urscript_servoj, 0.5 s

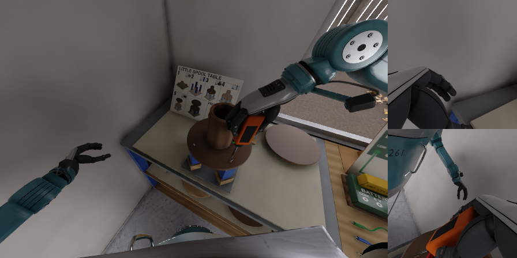R joints 89 65 -64 128 116 -70 -22, 335 -164 364, -1 6 -100, 7 100 6, 35, tips 16 21 124, 20 71 125, 3 72 126. L joints -19 56 -1 121 5 -31 118, 457 344 156, 58 -58 -57, -71 -71 0, 57, tips 15 -11 124, 21 -83 125, 4 -83 125. Torso joints 367. Base. Head -6 48. Camera 127 -8 621, 66 -7 -74, -10 -99 0
servoj([1.5449, 1.1395, -1.1147, 2.2266, 2.0318, -1.2256, -0.3924]) # right
rq_move(161) # right
set_thumb([0.016, 0.021, 0.124]) # right
set_index([0.020, 0.071, 0.125]) # right
set_middle([0.003, 0.072, 0.126]) # right
servoj([-0.3392, 0.9859, -0.0200, 2.1167, 0.0834, -0.5462, 2.0677]) # left
rq_move(103) # left
set_thumb([0.015, -0.011, 0.124]) # left
set_index([0.021, -0.083, 0.125]) # left
set_middle([0.004, -0.083, 0.125]) # left
set_torso([0.367])
set_base([0.000, 0.000, 0.0000])
set_head([-0.1005, 0.8403])

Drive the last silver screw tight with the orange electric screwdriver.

servoj([1.5436, 1.1373, -1.1185, 2.2235, 2.0252, -1.2316, -0.3936]) # right
rq_move(201) # right
set_thumb([0.018, 0.064, 0.106]) # right
set_index([0.020, 0.042, 0.114]) # right
set_middle([0.004, 0.056, 0.120]) # right
set_thumb([0.016, -0.010, 0.124]) # left
set_index([0.021, -0.082, 0.125]) # left
set_base([0.000, 0.000, -0.0001])
set_head([-0.0984, 0.8403])
